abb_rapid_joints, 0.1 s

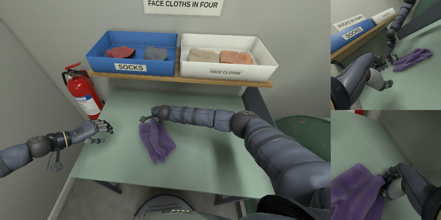R joints 56 16 -89 76 26 -53 64, 582 1 817, 0 0 -100, 96 27 0, 34, tips 15 22 124, 21 72 125, 4 71 125, -13 71 121, -28 73 109. L joints 22 76 -57 110 -23 22 78, 434 230 941, 26 -43 -87, -45 74 -50, 41, tips 15 -19 125, 21 -75 125, 4 -75 125, -12 -75 122, -27 -77 109. Torso joints 784. Base. Head -6 52. Camera 125 -7 1489, 62 -6 -78, -10 -100 0
T_ROB_R: MoveAbsJ [56.3,16.2,-89.3,75.5,26.2,-52.7,63.5], vmax, fine, tool0;
T_ROB_R: g_MoveTo 33.8;
T_ROB_R: Set_thumb [15.2,22.5,124.4];
T_ROB_R: Set_index [21.0,71.8,125.3];
T_ROB_R: Set_middle [3.6,70.9,125.5];
T_ROB_R: Set_ring [-12.5,71.1,121.4];
T_ROB_R: Set_little [-27.6,73.4,109.3];
T_ROB_L: MoveAbsJ [22.2,76.3,-56.8,109.9,-23.4,22.0,77.7], vmax, fine, tool0;
T_ROB_L: g_MoveTo 40.7;
T_ROB_L: Set_thumb [14.9,-19.0,124.7];
T_ROB_L: Set_index [21.1,-74.7,125.1];
T_ROB_L: Set_middle [4.0,-74.6,125.2];
T_ROB_L: Set_ring [-12.4,-75.0,121.6];
T_ROB_L: Set_little [-27.4,-77.0,108.9];
Set_torso [784.4];
Set_base [0.0,0.0,0.0];
Set_head [-5.6,51.6];

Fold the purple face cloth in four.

T_ROB_R: MoveAbsJ [56.1,15.9,-89.3,74.8,26.1,-52.2,63.5], vmax, fine, tool0;
T_ROB_R: g_MoveTo 24.2;
T_ROB_R: Set_thumb [15.2,27.2,124.4];
T_ROB_R: Set_index [21.0,67.1,125.3];
T_ROB_R: Set_middle [3.6,64.9,125.5];
T_ROB_R: Set_ring [-12.5,66.8,121.4];
T_ROB_R: Set_little [-27.6,69.1,109.3];
T_ROB_L: MoveAbsJ [22.4,76.2,-56.9,109.8,-23.6,22.1,77.8], vmax, fine, tool0;
T_ROB_L: g_MoveTo 40.8;
T_ROB_L: Set_thumb [15.0,-19.0,124.7];
T_ROB_L: Set_index [21.2,-75.1,125.0];
T_ROB_L: Set_middle [4.4,-75.2,125.2];
T_ROB_L: Set_little [-27.4,-77.4,108.8];
Set_base [-0.1,0.0,0.0];
Set_head [-5.8,51.5];
